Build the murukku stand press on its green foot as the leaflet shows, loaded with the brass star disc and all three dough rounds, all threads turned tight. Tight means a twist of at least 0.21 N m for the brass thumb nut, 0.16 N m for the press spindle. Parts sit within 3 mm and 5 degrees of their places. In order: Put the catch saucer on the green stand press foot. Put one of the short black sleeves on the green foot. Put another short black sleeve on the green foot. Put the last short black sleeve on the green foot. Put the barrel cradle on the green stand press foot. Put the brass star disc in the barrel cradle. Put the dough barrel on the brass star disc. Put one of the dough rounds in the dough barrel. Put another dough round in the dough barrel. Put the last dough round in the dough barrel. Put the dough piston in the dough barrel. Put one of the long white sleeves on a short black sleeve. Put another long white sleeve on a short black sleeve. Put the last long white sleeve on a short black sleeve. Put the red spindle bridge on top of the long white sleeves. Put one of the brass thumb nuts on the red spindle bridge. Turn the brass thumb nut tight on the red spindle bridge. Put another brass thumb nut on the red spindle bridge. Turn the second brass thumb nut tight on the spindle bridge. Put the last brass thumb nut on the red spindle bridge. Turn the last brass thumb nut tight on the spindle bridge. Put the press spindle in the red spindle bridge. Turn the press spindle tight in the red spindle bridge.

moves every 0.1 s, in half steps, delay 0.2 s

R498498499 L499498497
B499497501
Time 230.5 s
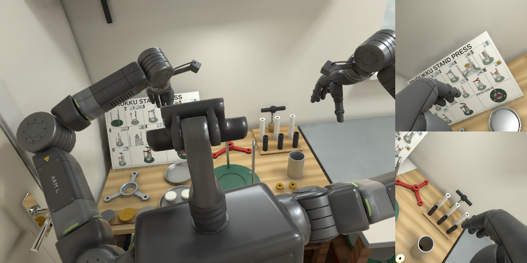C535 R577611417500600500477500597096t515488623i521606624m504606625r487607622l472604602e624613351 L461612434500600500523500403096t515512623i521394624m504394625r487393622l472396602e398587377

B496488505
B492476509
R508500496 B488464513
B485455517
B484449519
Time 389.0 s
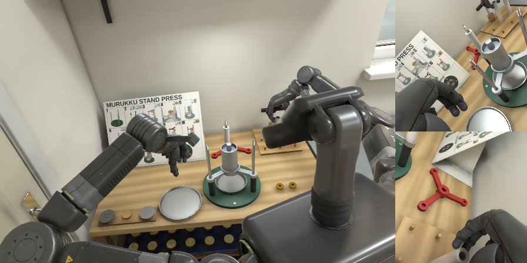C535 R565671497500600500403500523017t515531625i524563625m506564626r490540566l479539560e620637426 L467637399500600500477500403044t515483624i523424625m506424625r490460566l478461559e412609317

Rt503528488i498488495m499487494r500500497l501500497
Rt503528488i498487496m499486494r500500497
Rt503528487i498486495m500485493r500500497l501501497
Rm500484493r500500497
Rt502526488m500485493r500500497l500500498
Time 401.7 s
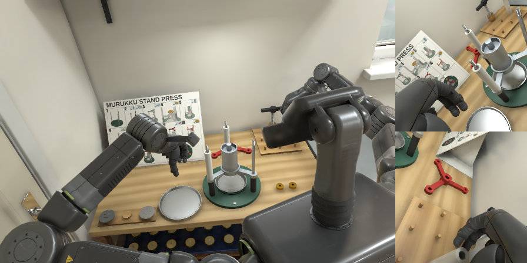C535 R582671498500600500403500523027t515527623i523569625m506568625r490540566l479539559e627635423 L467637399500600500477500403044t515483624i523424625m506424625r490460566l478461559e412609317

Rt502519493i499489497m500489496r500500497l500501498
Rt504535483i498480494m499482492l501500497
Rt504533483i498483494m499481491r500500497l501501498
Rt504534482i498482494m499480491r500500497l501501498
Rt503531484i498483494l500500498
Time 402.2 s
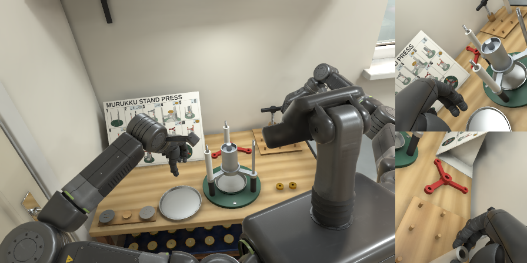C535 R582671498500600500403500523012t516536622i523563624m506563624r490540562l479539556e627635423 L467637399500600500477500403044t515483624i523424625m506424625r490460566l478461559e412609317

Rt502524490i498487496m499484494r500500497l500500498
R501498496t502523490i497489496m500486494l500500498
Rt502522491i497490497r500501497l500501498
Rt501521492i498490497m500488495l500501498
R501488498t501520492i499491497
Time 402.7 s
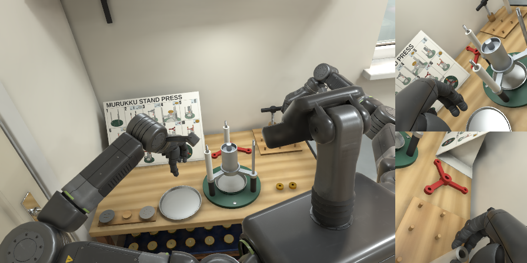C535 R581671498500600500403500523012t516535622i524562624m506562624r490540558l479540553e627635423 L467637399500600500477500403044t515483624i523424625m506424625r490460566l478461559e412609317

R499468497t501519492m500489495r500501499l500501499
R499444497t501518493
R497426495r499502499
R488424484i498492497
R471432464
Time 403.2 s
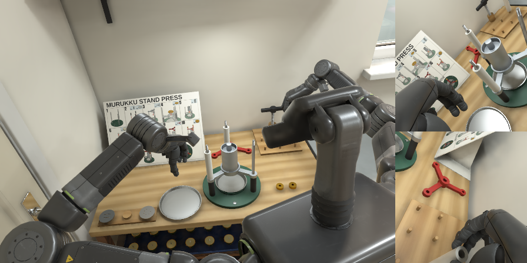C535 R582663498500600500403500523012t516535623i524562624m506562625r490542556l478542551e626631424 L467637399500600500477500403044t515483624i523424625m506424625r490460566l478461559e412609317

R457440445
R446438431t502521492i498490497m499488495
R444438426t502523490i498489496m499487494e519484491
R444436424t503527487i498487495m499485492e512478495
R446434424t503529486i497485495m499483492e505478497
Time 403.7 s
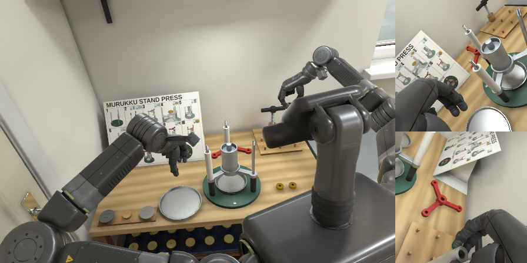C535 R572647486500600501403500523012t516535623i524562624m506562625r490543556l478542551e631628422 L467637399500600500477500403044t515483624i523424625m506424625r490460566l478461559e412609317

R446432424t503531485i497483494m499481491e498478499
R447430427e491472503
R450430426t503530486e489470503
R452432426t502527488i498483494m502485493
R450432424t501521492i498487496m503488495
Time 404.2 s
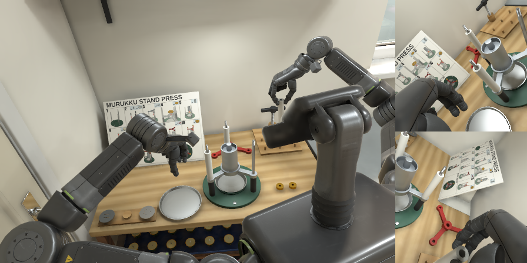C535 R557628466500600501403500523010t516536622i523563625m503560624r490543556l478542551e631621421 L467637399500600500477500403044t515483624i523424625m506424625r490460566l478461559e412609317

R449438421t500514495i498490496m503491496
R445444420t499512496i498492497m501492496
R444450418t499511496i498493498m500493497
R441458414i498494498m500494497
R441466414t500513496m500493497e463466505
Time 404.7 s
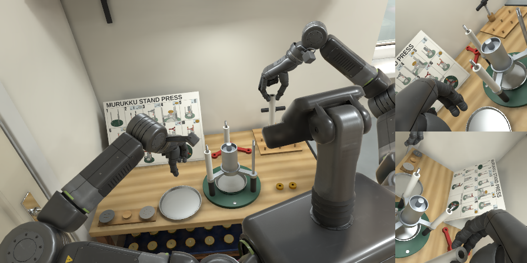C535 R543613445500600501403500523012t515534623i524562625m506561625r490543556l478542551e624613423 L467637399500600500477500403044t515483624i523424625m506424625r490460566l478461559e412609317

R439476414t501517494i498491497m500491496e463464503
R447482423t502519493i498490497m500489495
R458490441t502520493
R474492463t502521491i498489496m500488494
R489496482
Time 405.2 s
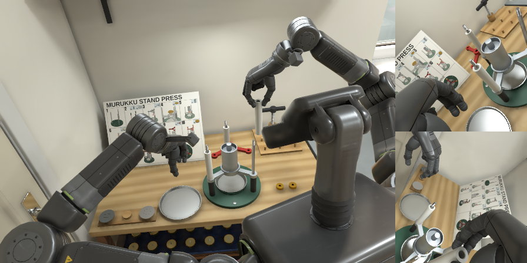C535 R529608427500600501403500523012t515535623i523562625m505561625r490543556l478542551e615605424 L467637399500600500477500403044t515483624i523424625m506424625r490460566l478461559e412609317

Rt502521492
hold
Rt502521491i498488496
hold
Rt502520492i498489496
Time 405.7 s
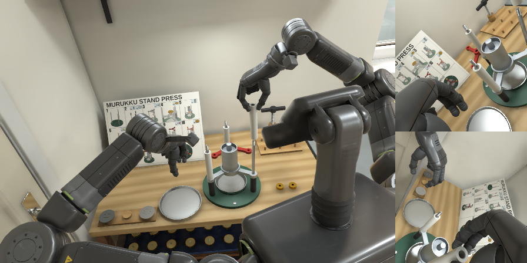C535 R527607424500600500403500523011t515535623i524562625m505561625r490543556l478542551e613604424 L467637399500600500477500403044t515483624i523424625m506424625r490460566l478461559e412609317

hold
R504498499
hold
Rt502519493m500489495
hold
hold
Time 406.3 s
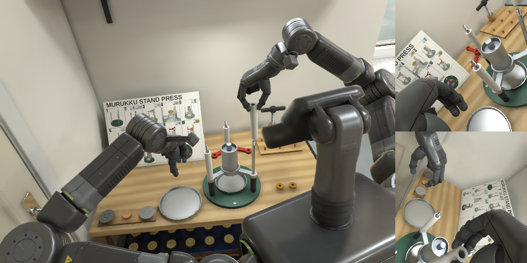C535 R527607424500600500403500523011t515535623i524562625m505561625r490543556l478542551e614604424 L467637399500600500477500403044t515483624i523424625m506424625r490460566l478461559e412609317

R504510499503500505500t502519493
R506520500505500510500
R506528500506500508500t502518493
R505530497
R503540499
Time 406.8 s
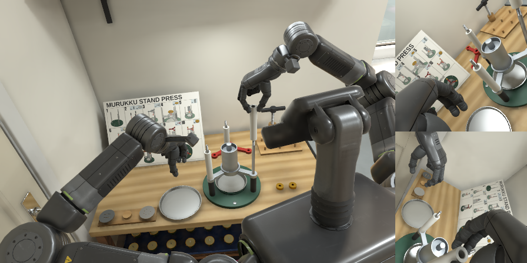C535 R527610424496600503403495523011t515535623i524562625m505561625r490543556l478542551e617608424 L467637399500600500477500403044t515483624i523424625m506424625r490460566l478461559e412609317

R501552498
R501574498t502519493
R503592499
R503600499e528548496
R503594499
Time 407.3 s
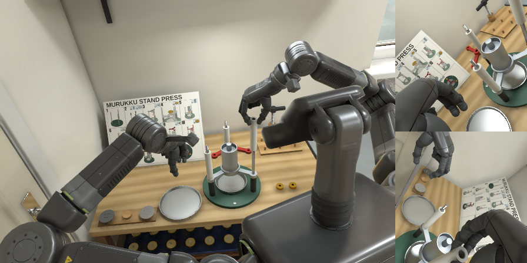C535 R527628424496600504403495523011t515535623i524562625m505561625r490543556l478542551e622618425 L467637399500600500477500403044t515483624i523424625m506424625r490460566l478461559e412609317

R501576496
R501556496
R503538499
R503528499
R501514498
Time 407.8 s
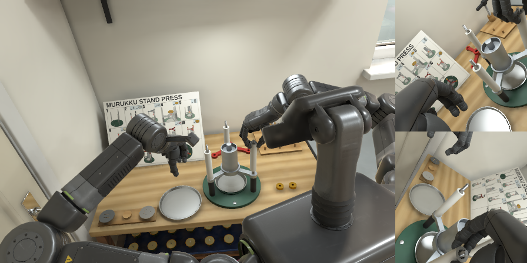C535 R527646424496600503403495523011t515535623i524562625m505561625r490543556l478542551e626627424 L467637399500600500477500403044t515483624i523424625m506424625r490460566l478461559e412609317

hold
hold
Rt501510497i499494498m501494498
Rt500499500i500499500m500499500
Ri500501500m500501500
Rt500499500i500502500m500502500
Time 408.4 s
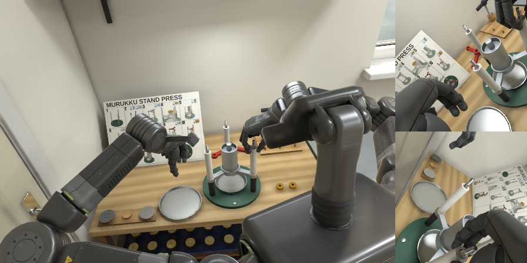C535 R527648424495600504403495523013t515534623i524562625m506561625r490543556l478542551e627628424 L467637399500600500477500403044t515483624i523424625m506424625r490460566l478461559e412609317

Rt500499500i500502500m500503500
Rt500498500i500502500m500503500
Rt500493500i499506500m500506500r500499504l501498502
Rl500499503
Rt500495500i499503500m501503500r500498507l501498506
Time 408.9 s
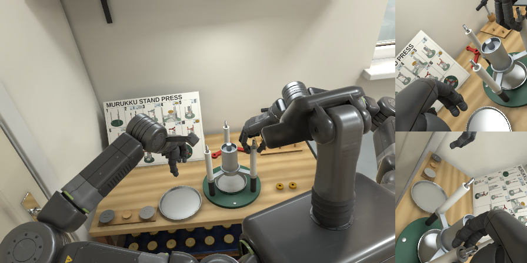C535 R527649424496600503403495523021t515530623i524567625m505566625r490542557l478541551e627628424 L467637399500600500477500403044t515483624i523424625m506424625r490460566l478461559e412609317

Rt500497500l500499504
Rt500498501r500501503l500500502
Rr500500502l500500502
Rr500500502
hold
Rr500499501l501500501
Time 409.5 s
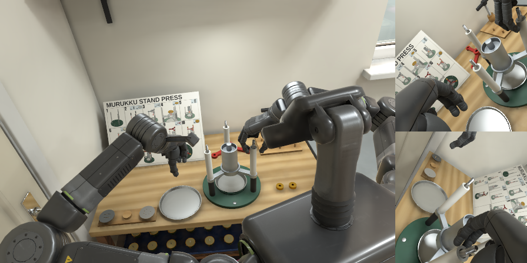C535 R527649424495600503403495523030t515524624i523570625m506569625r490541565l478540558e627628424 L467637399500600500477500403044t515483624i523424625m506424625r490460566l478461559e412609317

R503494499t500498500i500502500m500503500
R503474499
R501450498t500497500i500503500m500503500
R501436498t500492500i500507500m500507500
R499438504t500489500i500510500m500510500
R497462522499502497500
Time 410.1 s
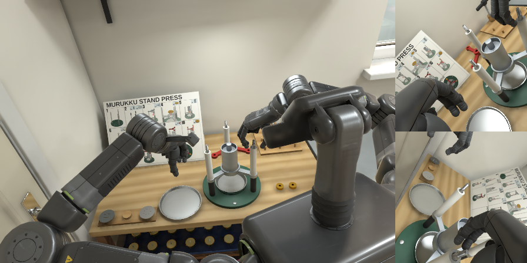C535 R527640424495600504403495523039t515520624i523574625m506574625r490540566l479540559e625624424 L467637399500600500477500403044t515483624i523424625m506424625r490460566l478461559e412609317

R495494544497506495500
R493522569497508495500e488504505
R495538582498508493500
R502550587498508493500
R507556586498510493500
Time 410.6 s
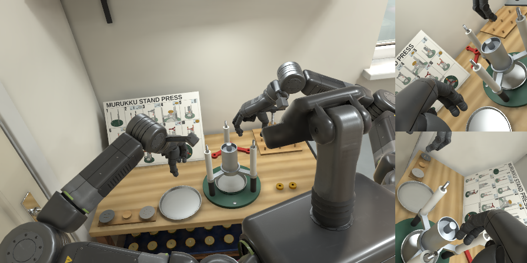C535 R526640437500600501404499528055t515511624i523582625m506582625r490540566l479540559e621623426 L467637399500600500477500403044t515483624i523424625m506424625r490460566l478461559e412609317

R506566581496512492500
R500570575497514491500
R488572572497512491500
R475568572498510493500
R469566574
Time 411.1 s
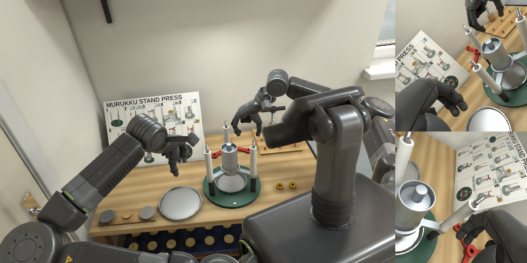C535 R526657458507600497407508537055t515511624i523582625m506582625r490540566l479540559e615630427 L467637399500600500477500403044t515483624i523424625m506424625r490460566l478461559e412609317

R466564575501504498500e441518509
R466562575501504498500
R466560575501504498500
R464560575
R465556571502504501500
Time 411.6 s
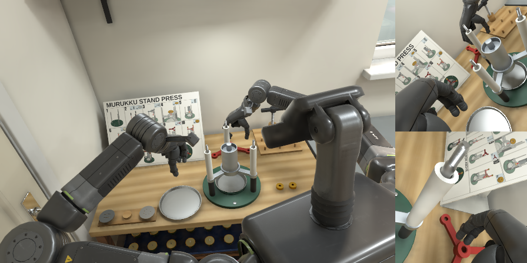C535 R517675478510599494409512541055t515511624i523582625m506582625r490540566l479540559e599635430 L467637399500600500477500403044t515483624i523424625m506424625r490460566l478461559e412609317

R471544558
R481530542
R491514522502500501500
hold
hold
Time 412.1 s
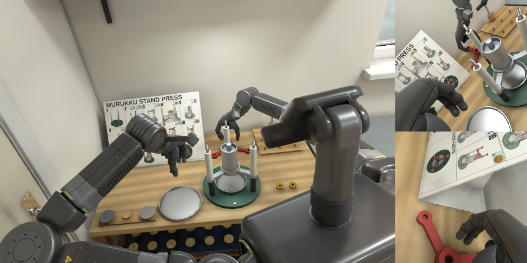C535 R511686491511599494410512542055t515511624i523582625m506582625r490540566l479540559e580637428 L467637399500600500477500403044t515483624i523424625m506424625r490460566l478461559e412609317

hold
hold
R503514499
R503530499
R503538499
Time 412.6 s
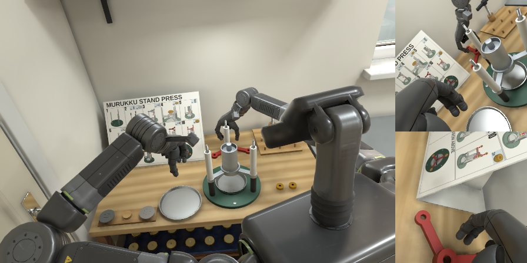C535 R511686492511599495410512542055t515511624i523582625m506582625r490540566l479540559e580638428 L467637399500600500477500403044t515483624i523424625m506424625r490460566l478461559e412609317

R503536499
R503530497
R503522497
R503510497
hold
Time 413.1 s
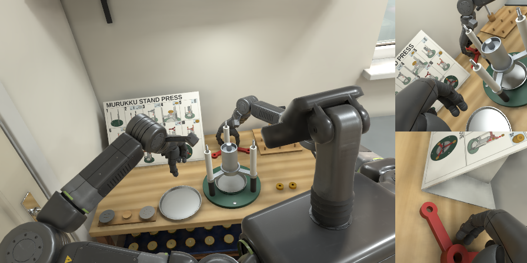C535 R511696492511599495410512542055t515511624i523582625m506582625r490540566l479540559e579642427 L467637399500600500477500403044t515483624i523424625m506424625r490460566l478461559e412609317

hold
R503496499501500498500t500504500i500497500m500497500
Rt500510500i500492500m500492500
R503498499500500500500t500513500i500488500m500488500
R503498499t500511500i500489500m500488500
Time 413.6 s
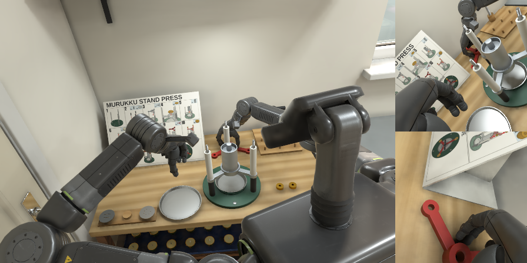C535 R511696492511599495410512542044t515518625i523576625m506576625r490540566l479540559e579642427 L467637399500600500477500403044t515483624i523424625m506424625r490460566l478461559e412609317

Rt500503499i500499500m500499499
Rt502518495i499494498m500493497r500501498l500500499
Rt504534488i498486496m499485494r500500497l500500497
Rt505540482i498481494m499481492r500500497
Rt504538483i498481494r500500497l501500498
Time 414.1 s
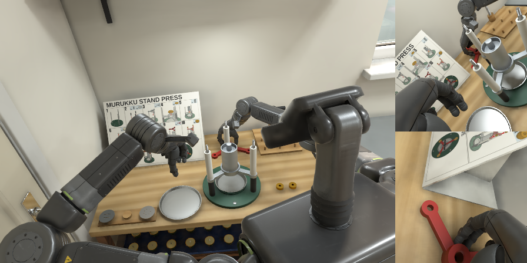C535 R511696492511599495410512542029t515526624i523570624m506571624r490540563l479540557e579642427 L467637399500600500477500403044t515483624i523424625m506424625r490460566l478461559e412609317

Rt505540481i498477493m499478491r500500497l501501498
Rl501501498
Rr500501497l500500498
Rt505540482i498478493m500479492l500500498
Rt504538483i498479493m501480492r500501497l500500498
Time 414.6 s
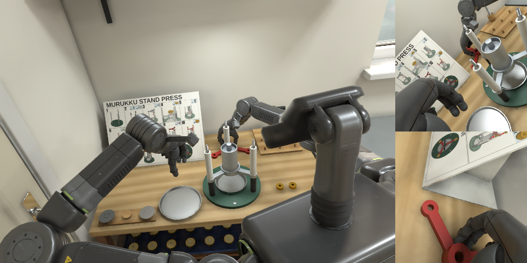C535 R511696492511599495410512542028t515526624i523569625m505570624r490540560l479540554e579642427 L467637399500600500477500403044t515483624i523424625m506424625r490460566l478461559e412609317

R503488497t504535485i498481494m501482493l500501498
R503468497t503533487i498482495m500483494r500501498
R502438494t503531488i497483495m499483494l500501499e510466507
R500410485t503529489i497484495m499484494r500501499
R501392477500502500500t502527491i497485496m500485495r499501499
